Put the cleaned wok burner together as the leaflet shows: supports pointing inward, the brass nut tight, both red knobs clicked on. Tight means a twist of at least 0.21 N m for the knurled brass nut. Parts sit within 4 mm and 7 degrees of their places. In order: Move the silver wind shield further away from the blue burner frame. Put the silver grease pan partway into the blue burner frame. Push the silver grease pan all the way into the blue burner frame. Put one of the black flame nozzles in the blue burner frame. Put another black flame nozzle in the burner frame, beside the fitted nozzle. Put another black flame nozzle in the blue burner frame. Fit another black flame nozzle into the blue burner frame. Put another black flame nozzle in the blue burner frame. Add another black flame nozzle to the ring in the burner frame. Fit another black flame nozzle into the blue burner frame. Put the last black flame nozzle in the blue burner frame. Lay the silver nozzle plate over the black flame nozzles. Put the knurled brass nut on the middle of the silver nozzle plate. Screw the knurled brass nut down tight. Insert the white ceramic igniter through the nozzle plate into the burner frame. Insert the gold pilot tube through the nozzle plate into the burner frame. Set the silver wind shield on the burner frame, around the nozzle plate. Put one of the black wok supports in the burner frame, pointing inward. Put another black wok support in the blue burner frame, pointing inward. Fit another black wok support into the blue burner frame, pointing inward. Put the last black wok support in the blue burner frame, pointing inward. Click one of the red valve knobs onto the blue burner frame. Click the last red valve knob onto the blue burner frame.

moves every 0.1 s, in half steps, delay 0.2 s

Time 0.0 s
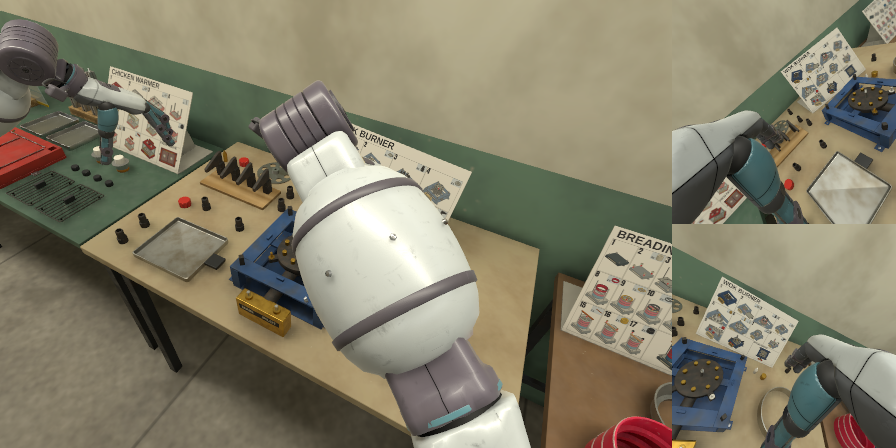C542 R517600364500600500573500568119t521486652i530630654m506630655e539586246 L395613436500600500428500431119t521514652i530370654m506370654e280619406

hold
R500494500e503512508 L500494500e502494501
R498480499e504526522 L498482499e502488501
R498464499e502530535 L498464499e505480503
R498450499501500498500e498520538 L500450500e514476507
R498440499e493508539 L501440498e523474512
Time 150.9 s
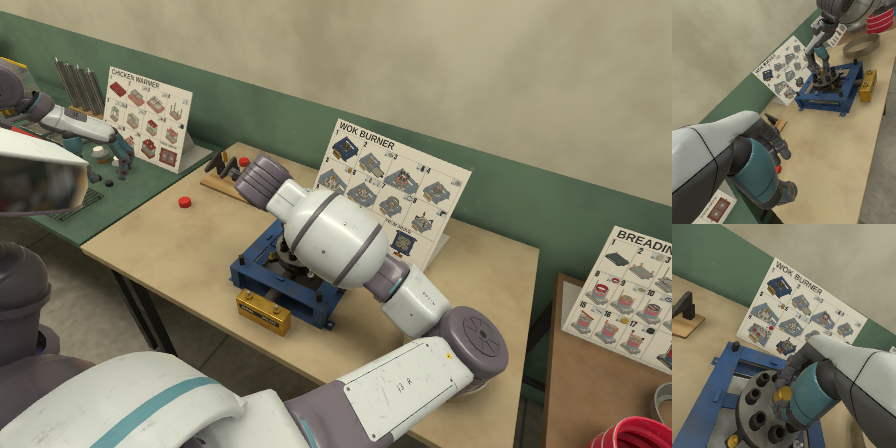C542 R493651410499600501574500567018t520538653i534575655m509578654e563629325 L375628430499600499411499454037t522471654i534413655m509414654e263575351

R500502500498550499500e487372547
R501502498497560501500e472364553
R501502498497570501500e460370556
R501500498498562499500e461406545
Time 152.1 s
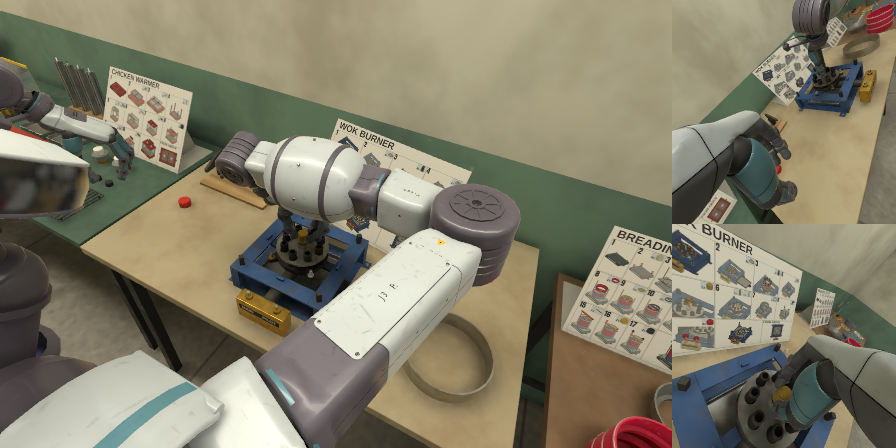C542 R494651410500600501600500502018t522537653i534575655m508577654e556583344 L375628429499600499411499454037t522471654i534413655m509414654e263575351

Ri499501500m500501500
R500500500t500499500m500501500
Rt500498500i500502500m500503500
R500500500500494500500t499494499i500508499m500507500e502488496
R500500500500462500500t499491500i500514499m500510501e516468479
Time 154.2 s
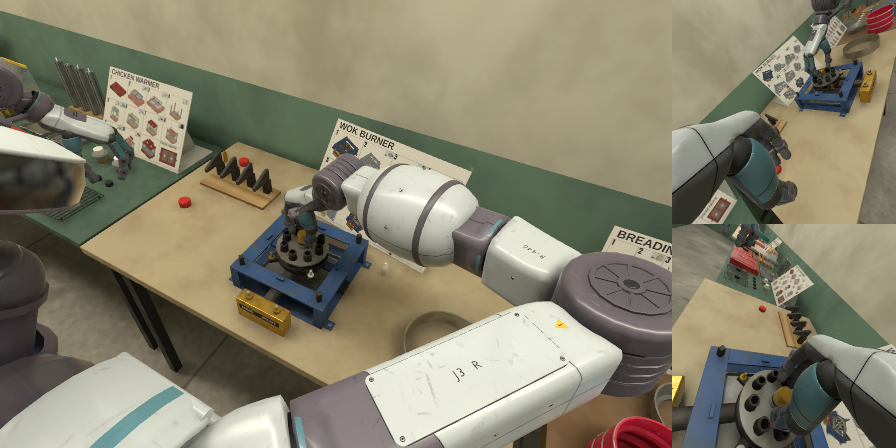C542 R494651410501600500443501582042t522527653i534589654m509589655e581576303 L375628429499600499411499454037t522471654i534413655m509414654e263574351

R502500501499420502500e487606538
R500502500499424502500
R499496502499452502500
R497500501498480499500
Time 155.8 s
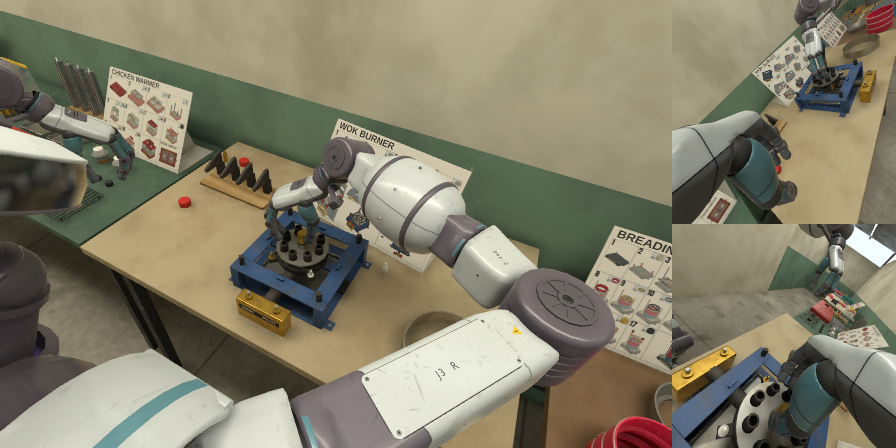C542 R487650408500600499403500525050t522519654i534589654m509589655e577595314 L376627429499600499411499454037t522471654i534413655m509414654e263574351

R487500534t495508499
R506500537t492505499
R520502531t494500500
R531502518t496497500
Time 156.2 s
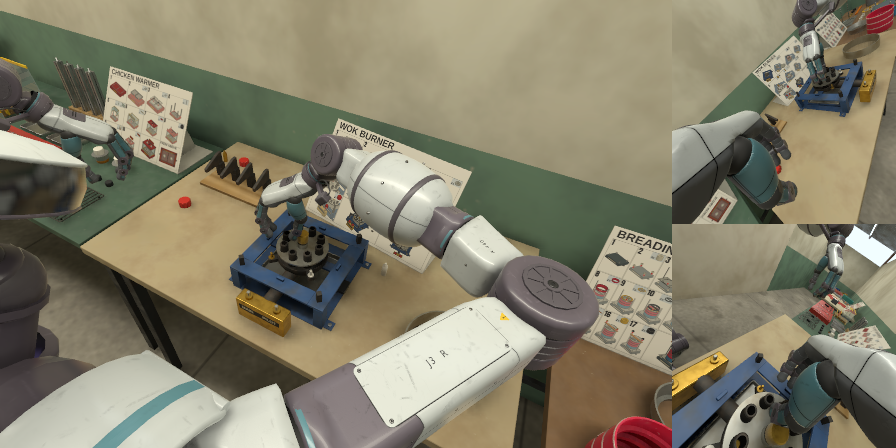C542 R481650412500600499403500525035t524533653i534589654m509589655e574595319 L375627429499600499411499454037t522471654i534413655m509414654e263575350

R534502504t498493501
R530502491t500491501e510498480
R524502481t502489502e512496477
R516500474t505488502e513496475
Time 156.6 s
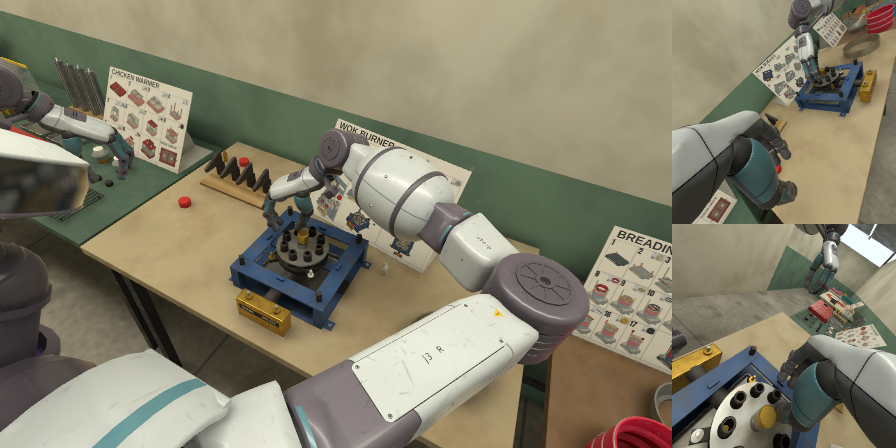C542 R486650416500600499403500525032t517537652i534589654m509589655e573596320 L375628429499600499411499454037t522471654i534413655m509414654e263575351

R507502470t508490502e512500477
R496500469t511495501e511498479
R486500470t510500500e507496486
R477500479t508504500
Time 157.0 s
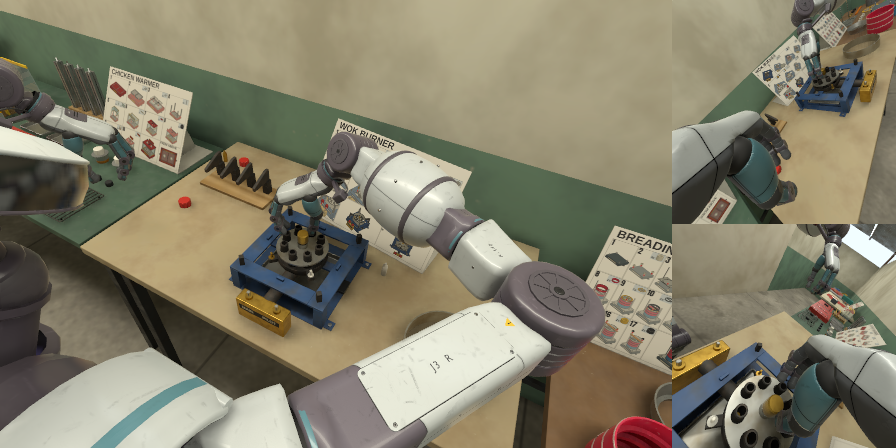C542 R490650413500600500403500525046t515522653i534589654m509589655e576595316 L375628430499600499411499454037t522471654i534413655m509414654e263574351

R471500487t504506500
R470500502t501507499
R471500512t499507499
R478500525t497507499
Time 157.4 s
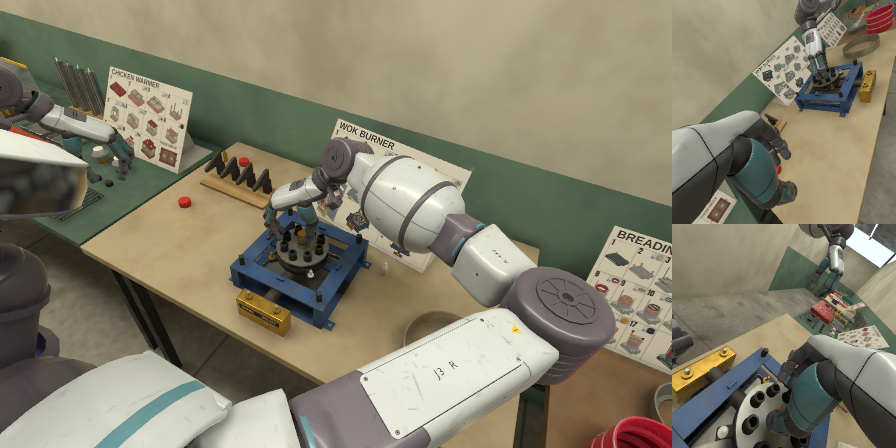C542 R486650408500600499403500525048t526521654i534589654m509589655e577595314 L375627429499600499411499454037t522471654i534413655m509414654e263574351

R488500532t495505500
R504500536t491504500
R519500533t489501500
R533502519t490496500e501498498
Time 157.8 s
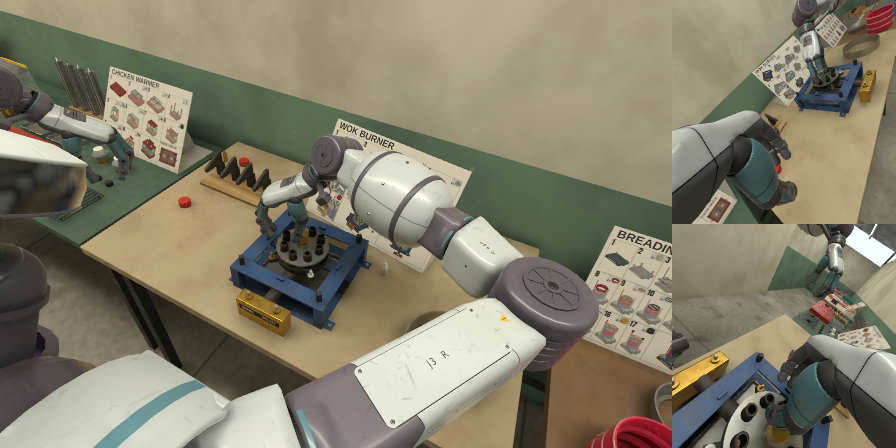C542 R482650412500600499403500525040t530529653i534589654m509589655e574595319 L375627429499600499411499454037t522471654i534413655m509414654e263574351

R537504506t493493500e506498489
R536504492t496490501e510500480
R528504481t500488502e513504475
R517502473t503489502e513502475
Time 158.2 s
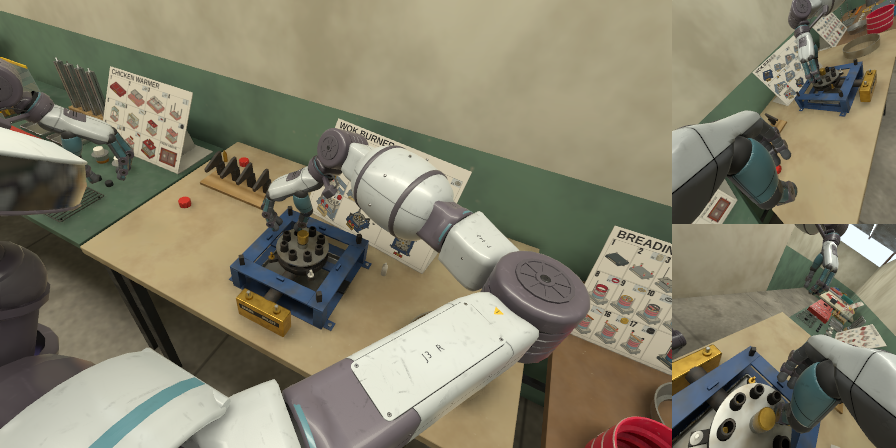C542 R486649416500600499403500525033t517536652i534589654m509589655e573595320 L375628430500600499411499454037t522471654i534413655m509414654e263574351

R506502471t506492501e513500475
R497500471t509496501e509500482
R487500473t509501501e506500488
R479500480t508504500e502498496
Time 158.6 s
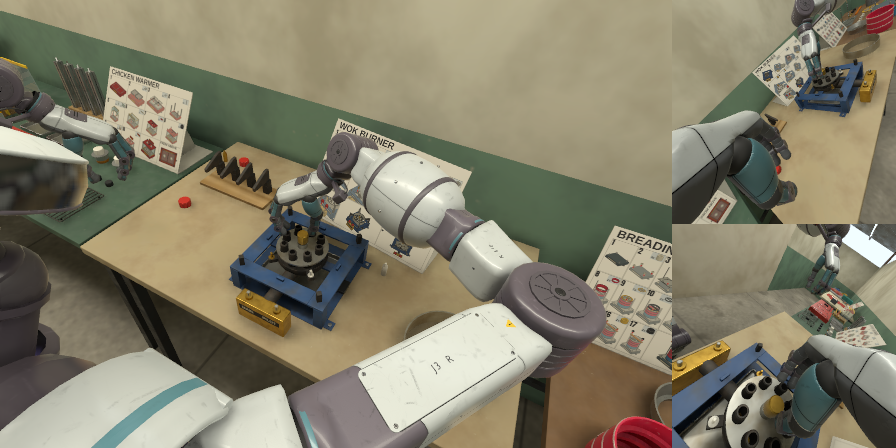C542 R490650412500600500403500525047t514521653i534589654m509589655e576595316 L375628430499600499411499454037t522471654i534413655m509414654e263574351

R472500488t505507500e497496505
R470500500t503510499e492498516
R469500511t500511499e487500525
R476500524t498511499e485498528
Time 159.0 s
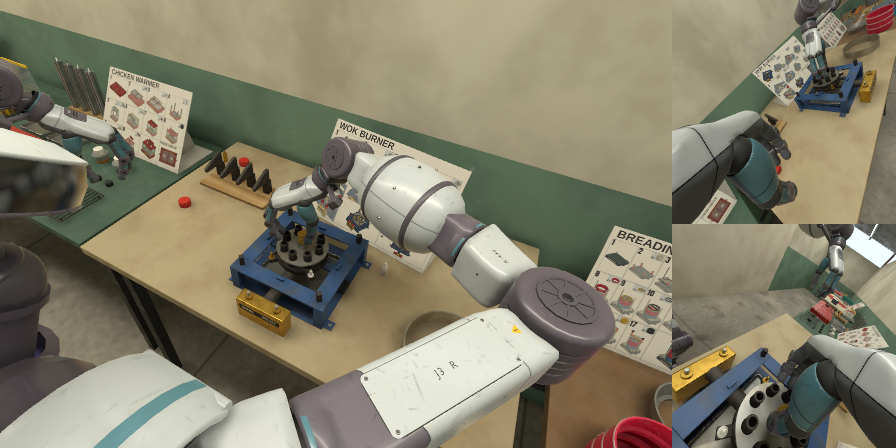C542 R487650408500600500403500525051t525518654i534589654m509589655e576595314 L375627429499600499411499454037t522471654i534413655m509414654e263574351

R487500534t494509499
R504500536t492505499
R519502533t491501500
R533504519t493497500
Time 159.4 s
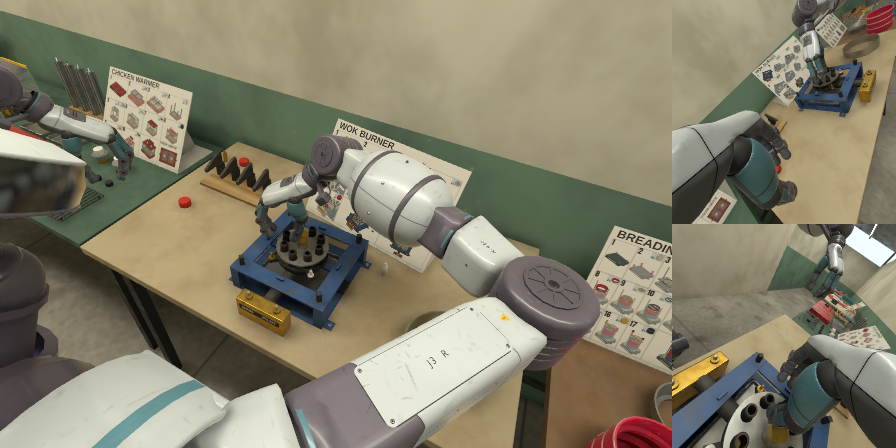C542 R481650412500600499403500525038t529531653i534589654m509589655e574594319 L375627429499600499411499454037t522471654i534413655m509414654e263574351

R536502505t495494501
R534502491t497491501
R527502483t500488502
R517502475t503488502e513498475
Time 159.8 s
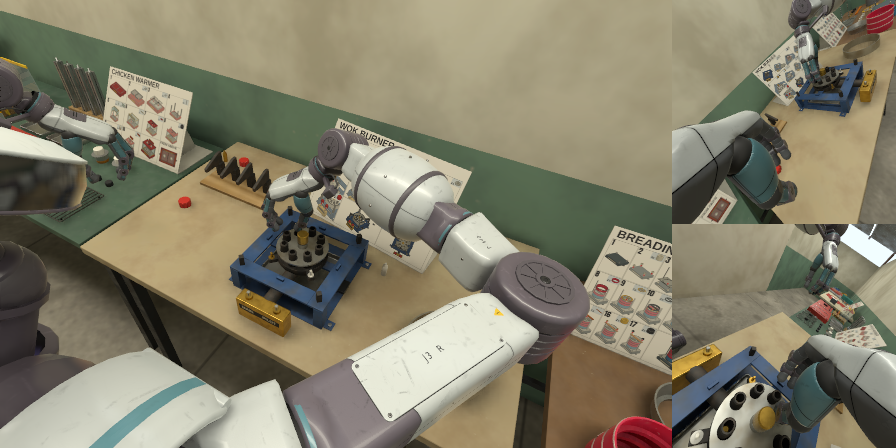C542 R486650416500600499403500525032t518537651i534589654m509589655e573595320 L375628430500600499411499454037t522471654i534413655m509414654e263574351

R507502470t507489502e512496477
R496500469t510494501e510496480
R488502471t510499501e507498486
R479500480t509503500e502498496
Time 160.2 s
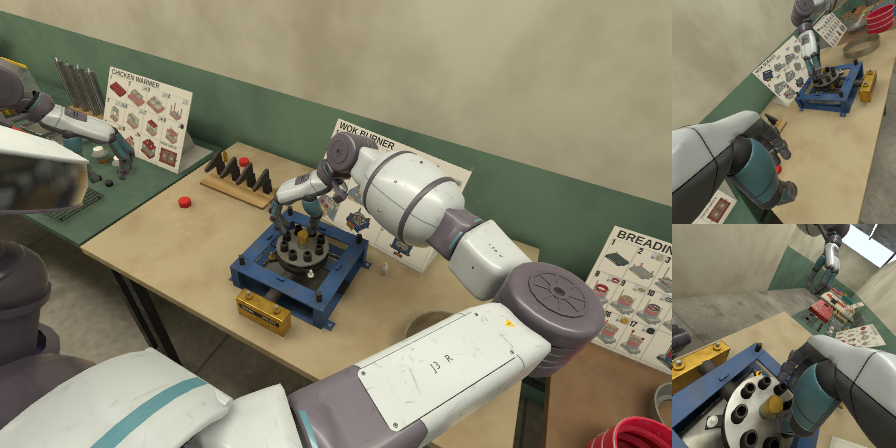C542 R490650413500600500403500525046t514523653i534589654m509589655e576595316 L375628430500600499411499454037t522471654i534413655m509414654e263574351

R472500488t506507500e497498505
R470500500t502508499e492498516
R471500512t499508499e488498523
R478500525t497508499e484500530
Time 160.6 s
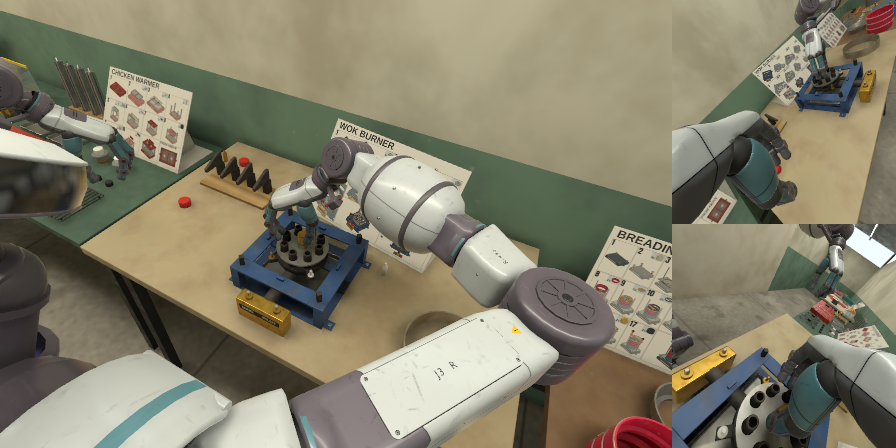C542 R486650408500600499403500525049t526519654i534589654m509589655e576595314 L375627429499600499411499454037t522471654i534413655m509414654e263574351

R487500534t495507499e485500528
R504500536t491505499
R517500532t489501500
R519502519t491497500
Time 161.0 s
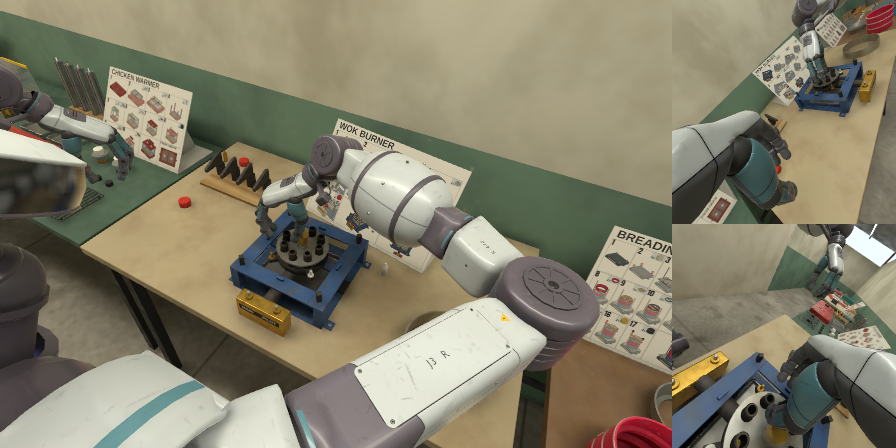C542 R482650412500600499403500525040t530529653i534589654m509589655e574595319 L375627429499600499411499454037t522471654i534413655m509414654e263574351

Rt493494501
R506502501t496492501
Rt498491501
Rt501492501
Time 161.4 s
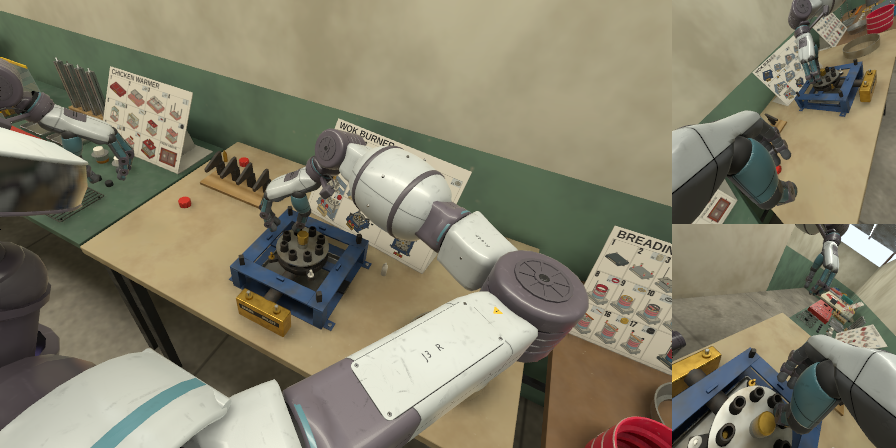C542 R484650416500600499403500525035t519534652i534589654m509589655e573595321 L375628429499600499411499454037t522471654i534413655m509414654e263574351

R509502500t502492501
R523502499t503492502
R531502493t504491502
R531502484t506491502
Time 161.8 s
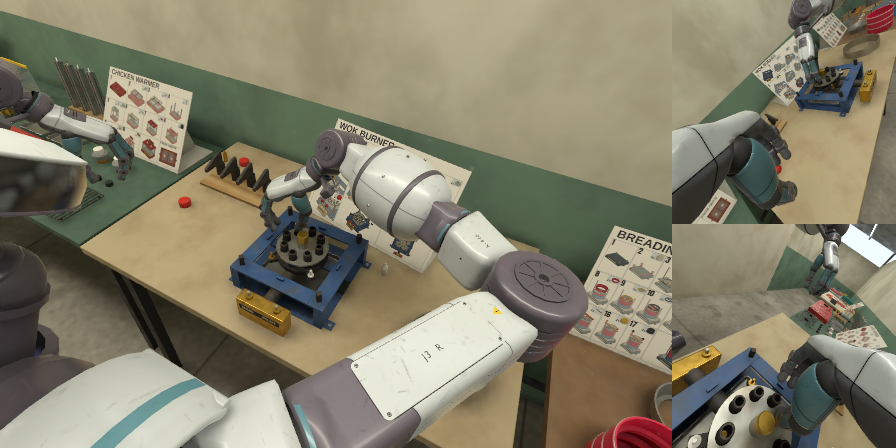C542 R484650416500600499403500525039t517530652i534589654m509589655e573595321 L375628429500600499411499454037t522471654i534413655m509414654e263574351

R522502475
R513502471t509496501
R500500470t509500500e511492479
R491500475t507503500
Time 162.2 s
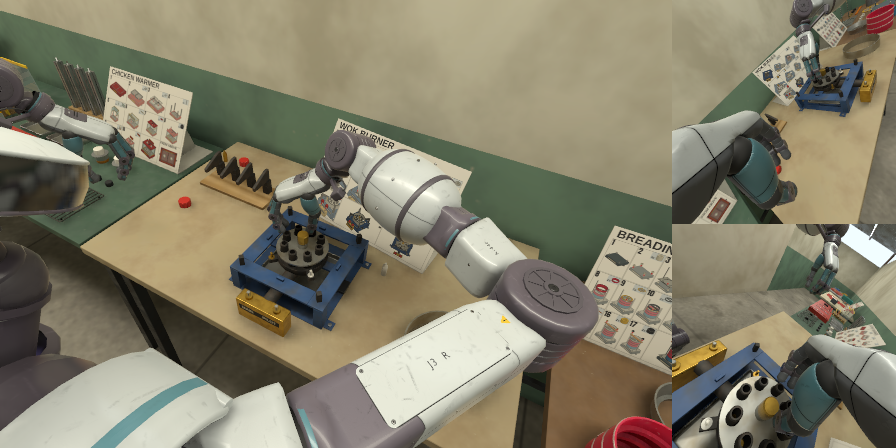C542 R489650414500600500403500525047t517521654i534589654m509589655e575596317 L375628430500600499411499454037t522471654i534413655m509414654e263574351

R483498480t504505499
R476502485t501507499
R473500495t500508499
R471500508t498508499
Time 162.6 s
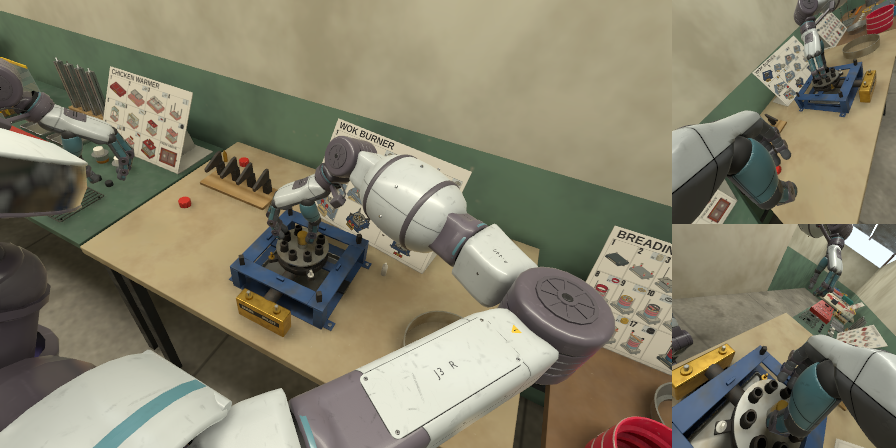C542 R488650409500600500403500525049t525519654i534589654m509589655e577595314 L375627429500600499411499454037t522471654i534413655m509414654e263574351

R475500518t496508499
R482500531t495506499
R497500537t493505499
R513500536t490502499e491496518
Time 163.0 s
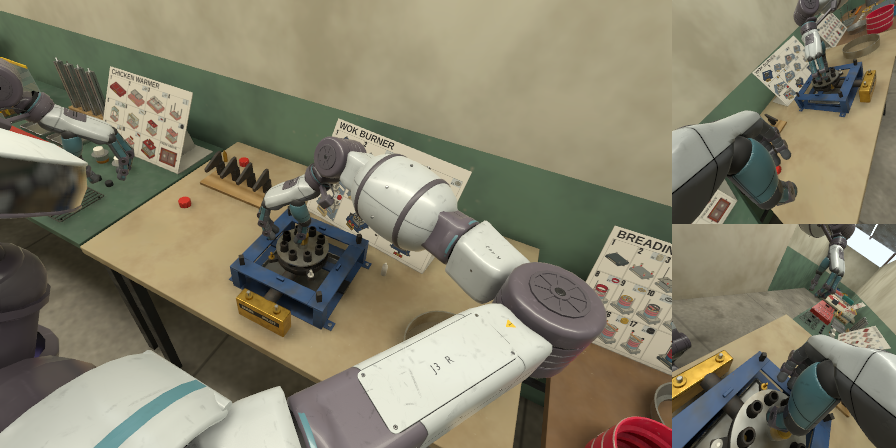C542 R483650409500600499403500525043t528526653i534589654m509589655e575595317 L375627429499600499411499454037t522471654i534413655m509414654e263574351

R527502526t491498500
R534502513t494495501
R534502500t496492501
R532502487t499490502
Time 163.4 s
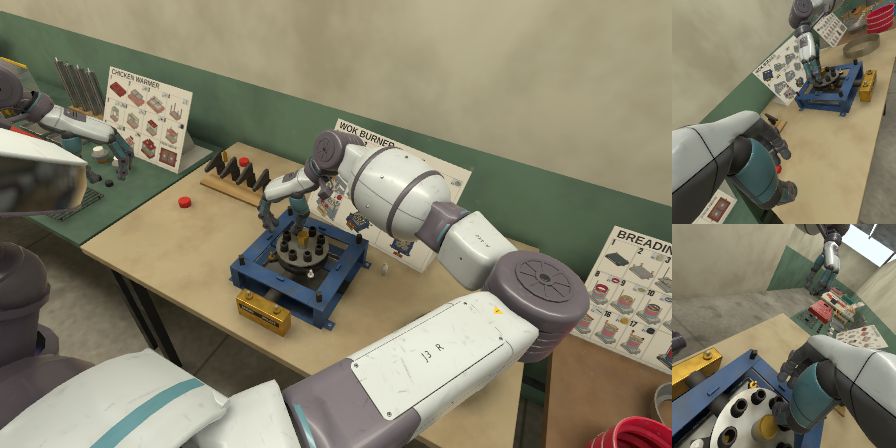C542 R483650416500600499403500525034t521535651i534589654m509589655e573595321 L375628430499600499411499454037t522471654i534413655m509414654e263574351

R523502478t502489502
R512502472t506490502
R502502470t509493502
R492500471t511498501
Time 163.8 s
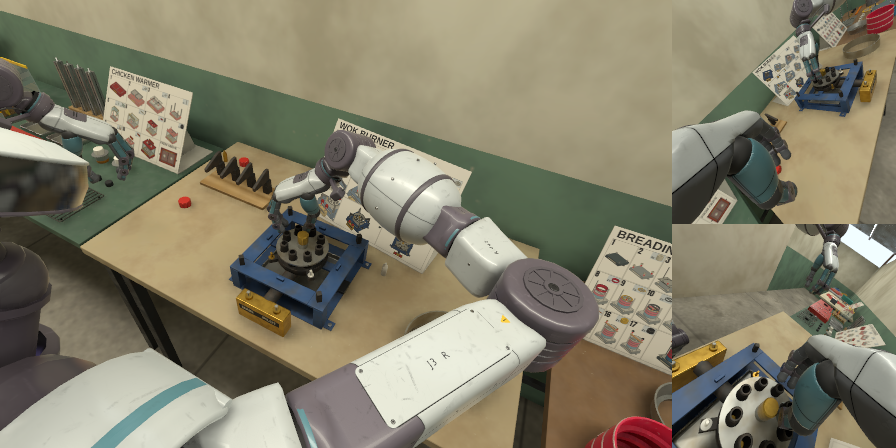C542 R489650415500600500403500525040t512528652i534589654m509589655e575596318 L375628430500600499411499454037t522471654i534413655m509414654e263574351

R482498477t510503500e505492491
R474498484t507506500
R471500494t503508499
R469502507t500508499
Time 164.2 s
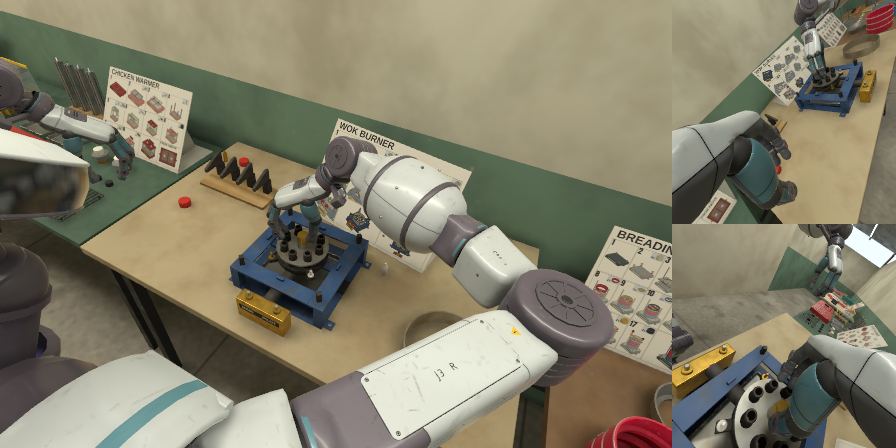C542 R488650409500600500403500525050t522518654i534589654m509589655e577595314 L375627429499600499411499454037t522471654i534413655m509414654e263574351

R475500521t498507499
R482500531t496507499
R496500534t494505499
R513500536t490503500
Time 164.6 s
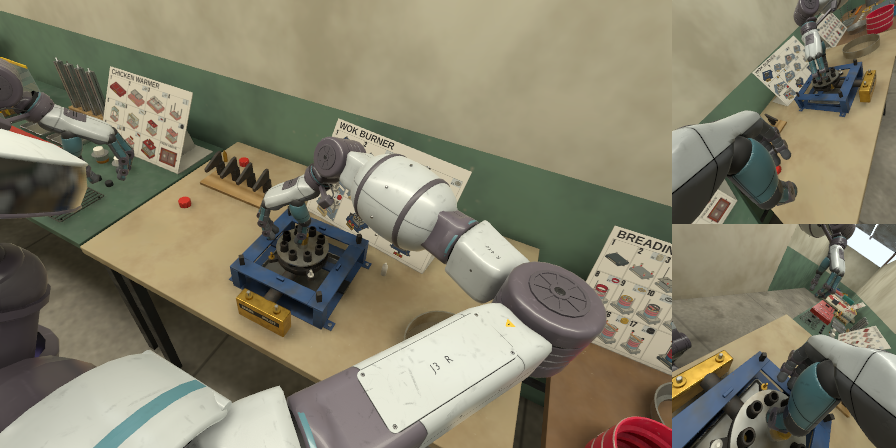C542 R483650410500600499403500525044t528525653i534589654m509589655e575595317 L375627429499600499411499454037t522471654i534413655m509414654e263574351

R527502526t491499500e497498505
R536502514t493496501
R535502498t495492501
R532502487t498490502
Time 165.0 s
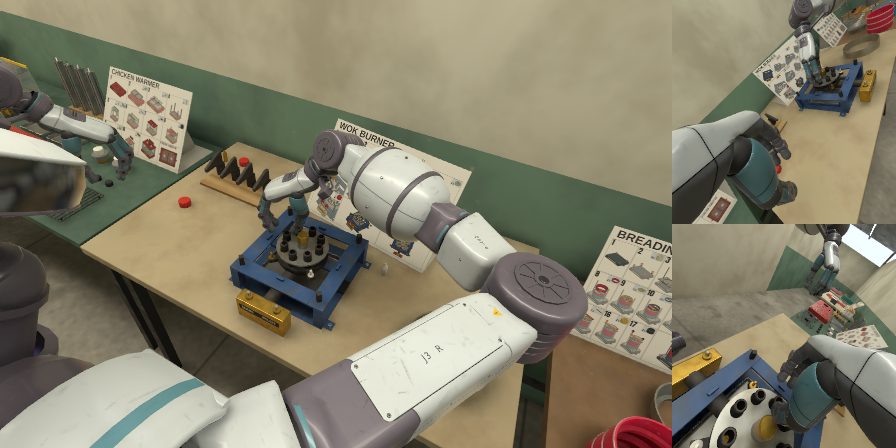C542 R483650416500600499403500525034t522535652i534589654m509589655e573595321 L375628429500600499411499454037t522471654i534413655m509414654e263574351

R523502478t501490501
R515502472t505488502
R517502471t509488502
R528504476t513493502
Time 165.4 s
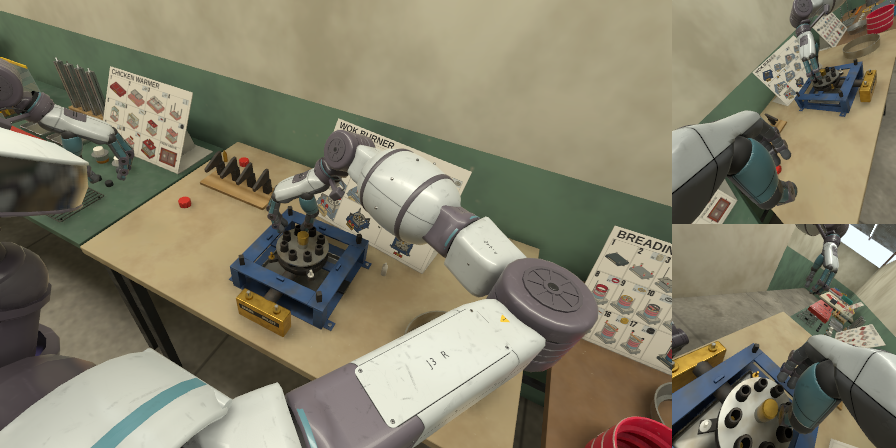C542 R489650415500600500403500525036t512533652i534589654m509589655e575596318 L375628430500600499411499454037t522471654i534413655m509414654e263574351

R530502486t511499501e512496477
Rt503504500e506494488
Rt499506499
hold
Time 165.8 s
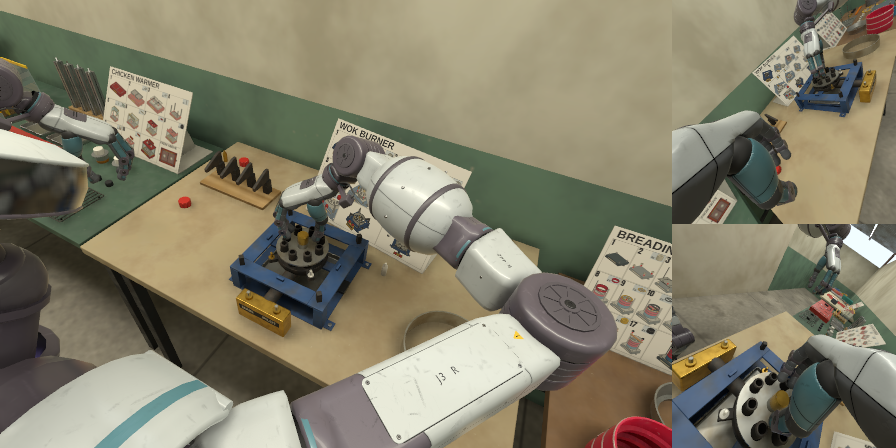C542 R493650410500600500403500525048t523521654i534589654m509589655e577596312 L375627429500600499411499454037t522471654i534413655m509414654e263575351

hold
R503500499i500499500m500498500
Rt499504500i500495500m500494500
hold
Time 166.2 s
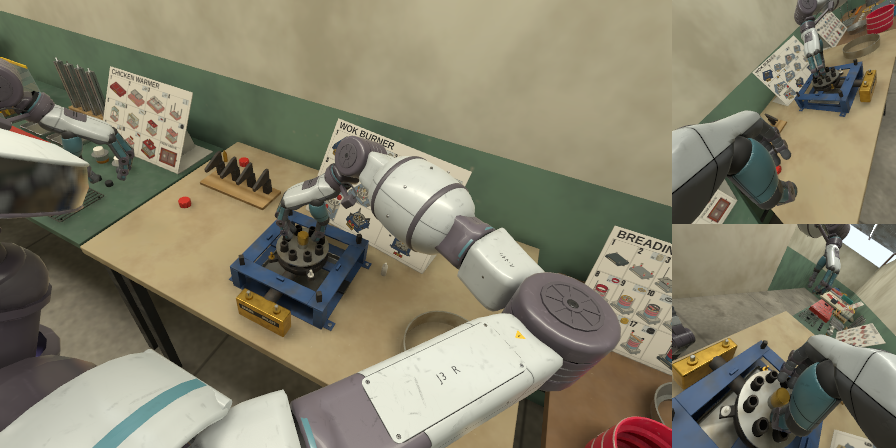C542 R494650410500600499403500525042t522526653i534589654m509589655e578595312 L375628429500600499411499454037t522471654i534413655m509414654e263575351

Rt500504500i500495500m500494500
Rt500504500i500495500m500494500
Rt500504500i500495500m500494500
Rt500504500i500495500m500494500
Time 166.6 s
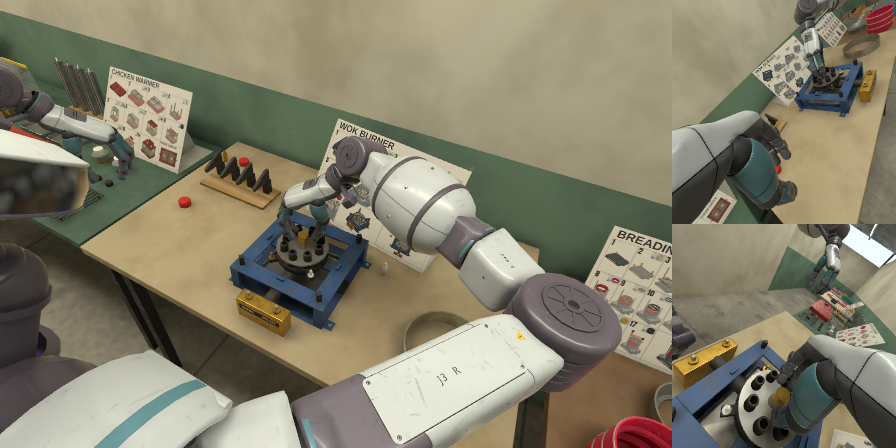C542 R494650410500600499403500525033t521530653i534584654m509583655e578595312 L375627429499600499411499454037t522471654i534413655m509414654e263575351

Rt500504500i500495500m500499499
Rt500504500i500495500
Rt500504500i500495500
Rt500505499i499497499m499496499
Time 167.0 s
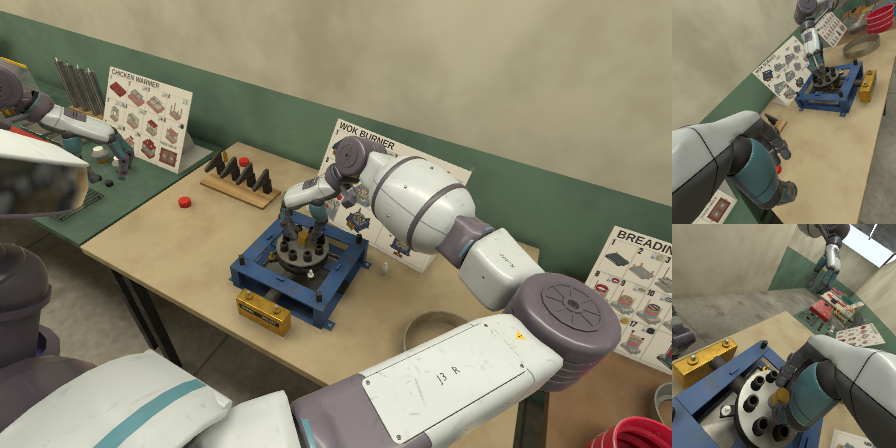C542 R494650410500600499403500525023t522534653i534578655m509578655e578595312 L375627429499600499411499454037t522471654i534413655m509414654e263575351

Rt501517495i498492497m499490497
Rt502526491i497487495m499486495
R500500500i498486495
Rt502525491i498486495m499486494
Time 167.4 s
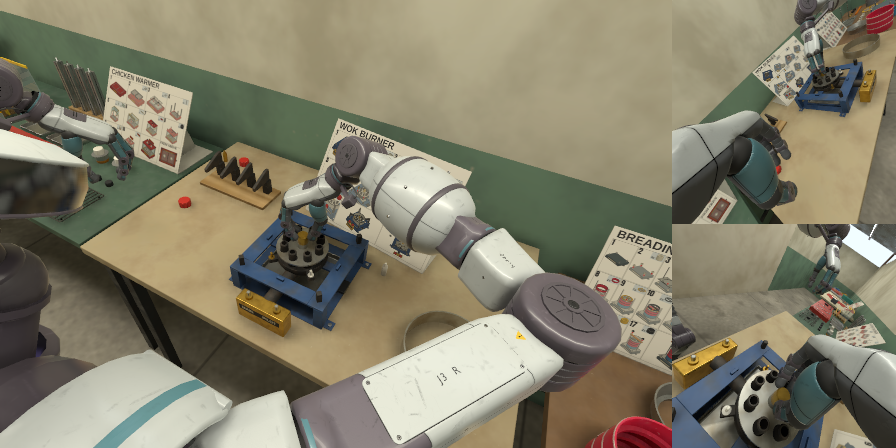C542 R494650410500600499403500525018t522538653i534576654m509577654e578595312 L375627429499600499411499454037t522471654i534413655m509414654e263575351

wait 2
R500500500500516500500
R500500500500532500500
R500498500500540500500
R500498500500542500500t503527490i497486495
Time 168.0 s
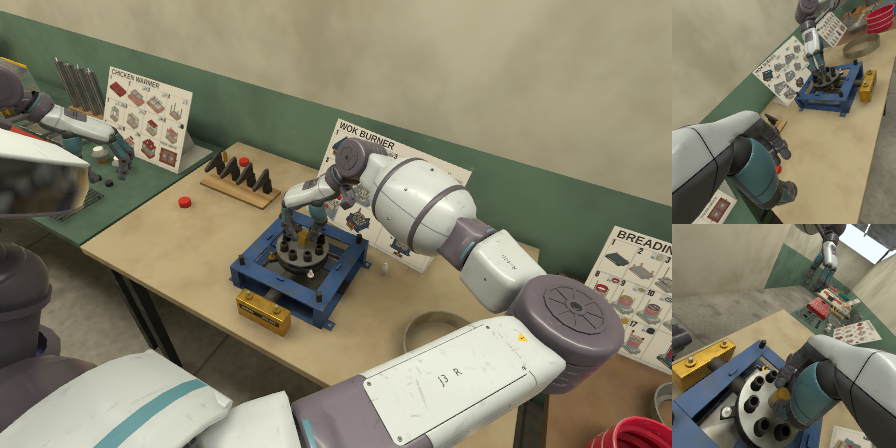C542 R494650410500600499405500532017t521539652i535575654m508576654e578595311 L375628429500600499411499454037t522471654i534413655m509414654e263575351

R500498500500542500500t504529490m500485494e512476472
R500498500503542499500t506533487i496484494m500483492
R500498500503542499500t508536485i496483493m499481491
R502500501502540501500
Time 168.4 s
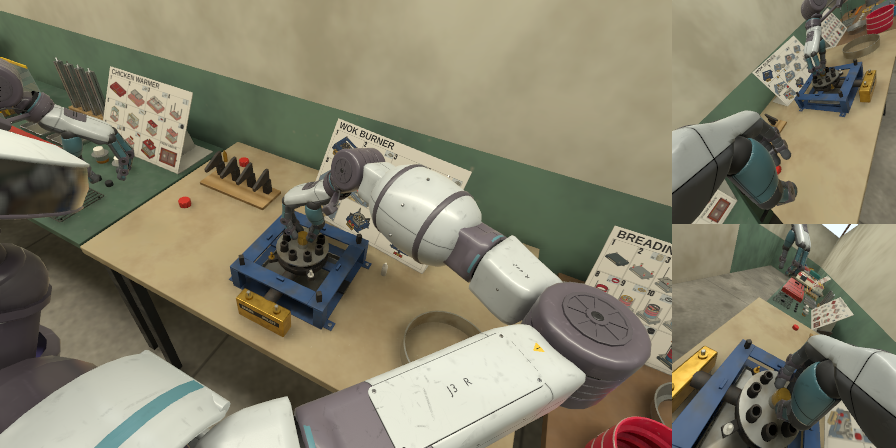C542 R494650410500600499418500557016t518539652i535574654m509577654e580592306 L375627429500600499411499454037t522471654i534413655m509414654e263575351

R502498501500530500500t510536485i497483494
R502498501500520500500e500484496
R501498503500516500500
R500500500500496500500
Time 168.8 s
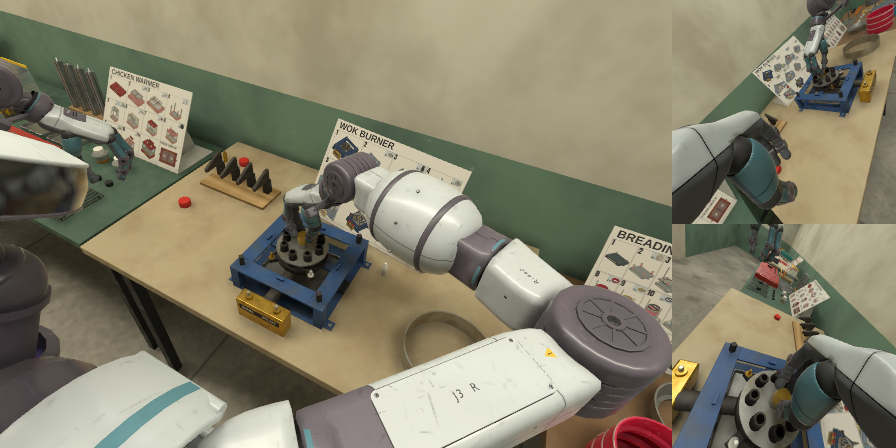C542 R494650410499600500434500575016t516539652i534573654m509577654e582589302 L375627429500600499411499454037t522471654i534413655m509414654e263575351

Rt512536485
hold
hold
Rt512536485i495482492
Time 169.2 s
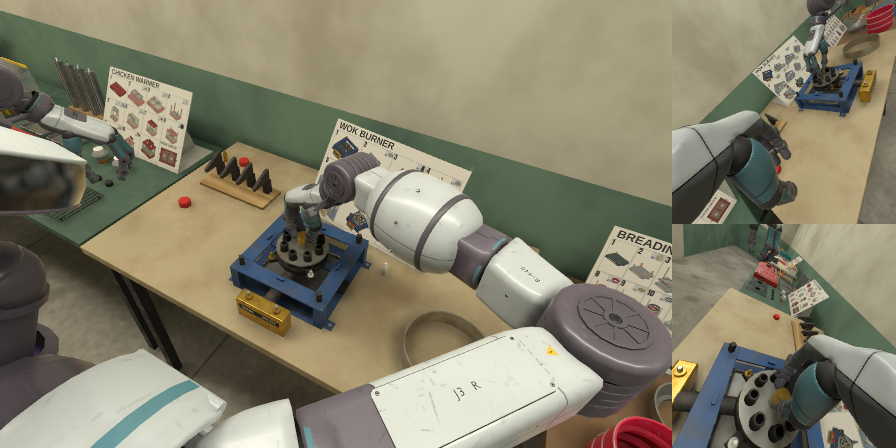C542 R494650410499600500433500574015t518539652i535574654m508576654e582588302 L375628429499600499411499454037t522471654i534413655m509414654e263574351

R498500499500504500500
R498500499500516500500
R500500500500526500500
R498500499500532500500
R498500499501532498500
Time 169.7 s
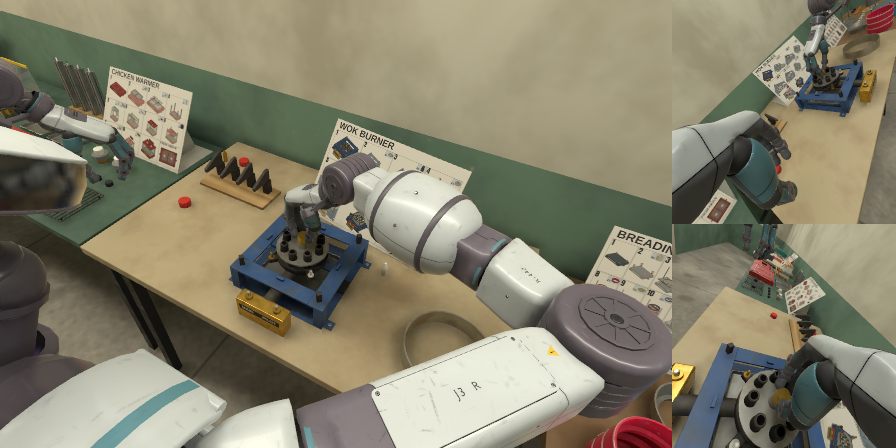C542 R494650410499600500438500578015t517539652i534574654m508576654e582588302 L375627429499600499411499454037t522471654i534413655m509414654e263574351

R498500499501532498500t515536485i496482493
R499500502500532500500
R500500500500534500500
R498500499500530500500
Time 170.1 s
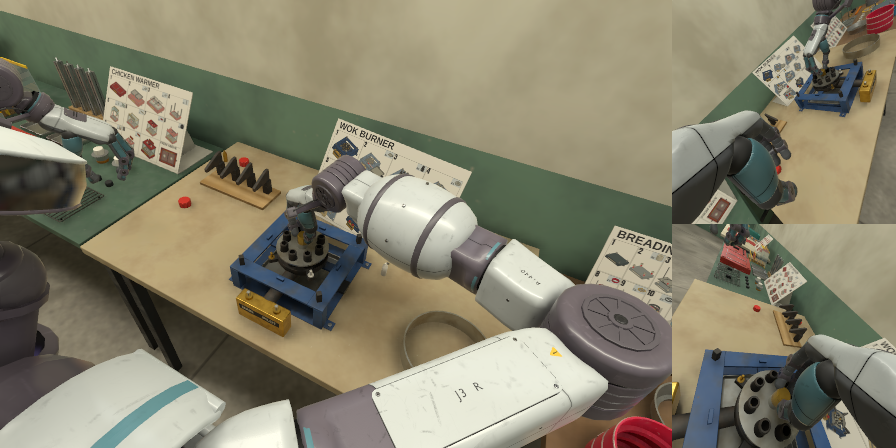C542 R494650410499600500456499590015t517539652i534574654m508576654e582587301 L375627429499600499411499454037t522471654i534413655m509414654e263574351

hold
Rt516536485i496481492
hold
hold
